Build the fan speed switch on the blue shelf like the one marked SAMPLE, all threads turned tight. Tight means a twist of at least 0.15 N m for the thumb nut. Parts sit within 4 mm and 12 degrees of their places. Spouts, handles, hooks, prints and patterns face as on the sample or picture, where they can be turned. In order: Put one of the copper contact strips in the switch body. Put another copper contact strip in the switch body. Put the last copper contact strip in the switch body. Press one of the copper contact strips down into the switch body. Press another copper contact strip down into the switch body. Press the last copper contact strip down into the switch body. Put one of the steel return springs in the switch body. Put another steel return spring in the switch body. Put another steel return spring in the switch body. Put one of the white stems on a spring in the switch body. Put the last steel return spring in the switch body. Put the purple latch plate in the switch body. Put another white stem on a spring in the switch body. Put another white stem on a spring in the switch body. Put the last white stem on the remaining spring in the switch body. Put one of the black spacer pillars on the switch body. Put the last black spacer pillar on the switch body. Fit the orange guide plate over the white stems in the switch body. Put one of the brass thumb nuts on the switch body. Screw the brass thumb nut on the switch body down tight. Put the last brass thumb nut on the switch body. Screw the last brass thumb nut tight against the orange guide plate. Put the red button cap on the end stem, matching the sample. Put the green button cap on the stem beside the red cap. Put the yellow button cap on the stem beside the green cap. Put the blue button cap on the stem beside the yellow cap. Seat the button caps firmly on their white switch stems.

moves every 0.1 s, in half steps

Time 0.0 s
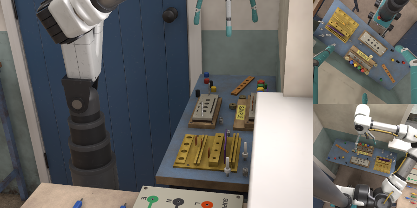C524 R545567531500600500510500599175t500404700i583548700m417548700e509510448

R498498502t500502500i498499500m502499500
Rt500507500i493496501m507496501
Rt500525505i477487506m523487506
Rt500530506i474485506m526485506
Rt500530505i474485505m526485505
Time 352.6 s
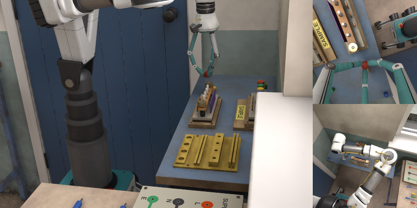C524 R535617570501600501457500590015t500487699i513507700m488507700e494531492

R485456374498508502500e416482410
R487468392498508502500
R490480414
R491502444498504500500
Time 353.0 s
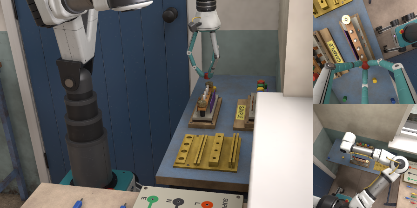C524 R533612553500600500461500592015t500487699i513507700m488507700e482529479

R495518468
R496520486
hold
hold
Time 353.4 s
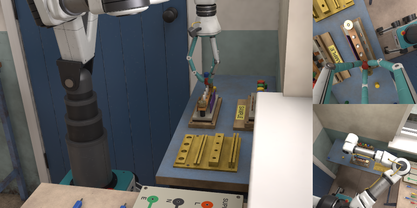C524 R533615550500600500461500592015t500487699i513507700m488507700e480531476

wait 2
R500500504t500504499i494497498m507496498
R500502504t500509497i487493495m513492495
R500504504t500514495i482490492m518489492
R500504504502500500500
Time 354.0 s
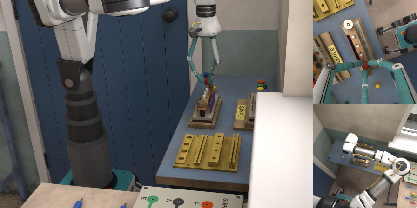C524 R533616550500600500461500592014t500487699i512507699m488507700e480532477

R500506502m518490492
R500506502i482489493
R498508502
R498508502
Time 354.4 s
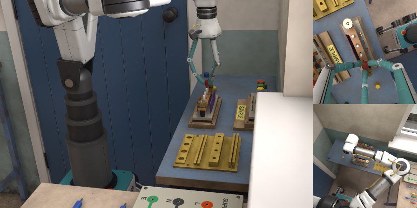C524 R533617550500600501461499592014t500487699i512507699m489507699e480533476

R498510502
R498512502t500515494i480488491m520489491
R498514502t500517494i477487490m522488490
R498516502t500518493i475485488m525486489
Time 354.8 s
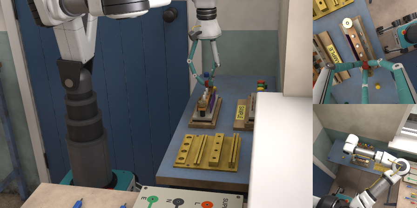C524 R533618550500600501461500592014t500488698i513507699m489507699e480533476

R498518502m524486489
R498518502i475486489
hold
hold
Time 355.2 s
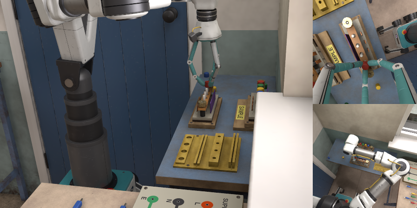C524 R533618550501600501461500592013t500488698i512507699m489507699e480534476

R496514502
hold
hold
hold
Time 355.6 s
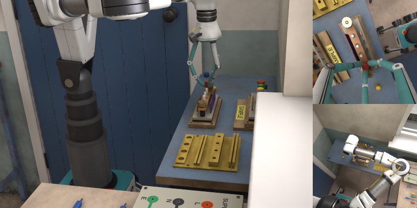C524 R533619550501600501461500592013t500488698i512507699m489507699e480534476

R498512500
R498512500
R498512500
R496512502
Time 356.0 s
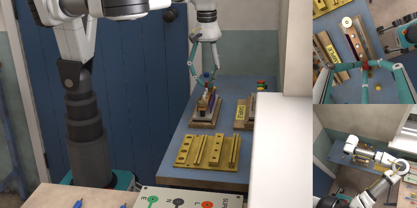C524 R533619550500600501461499592013t500489698i512507699m489507699e480534476

hold
hold
hold
R498512502
R498512502
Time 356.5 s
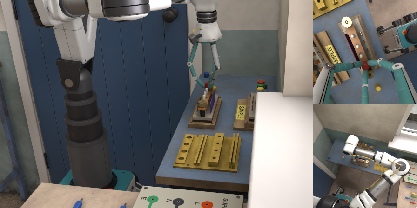C524 R533620550500600501461499592013t500488698i512507699m490507699e480535476

hold
hold
Ri474487489
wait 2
R496512502
